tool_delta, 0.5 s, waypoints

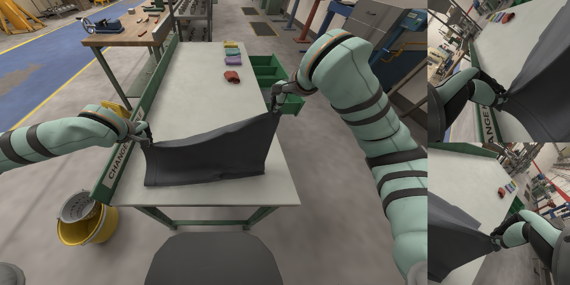R 186 282 350, 0 100 0, 0 0 100, 0, tips 11 34 104, 18 41 105, 4 41 105. L -224 389 303, 0 100 0, 0 0 -100, 0, tips 13 -30 105, 18 -42 105, 3 -42 105. Base. Head 0 45. Camera 749, 0 79 61, 100 0 0

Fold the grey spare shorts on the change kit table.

R501506506501500500500t507538476i495474483m501487492 L500498503499500500500t506459475i495528483m502514492 B500500500
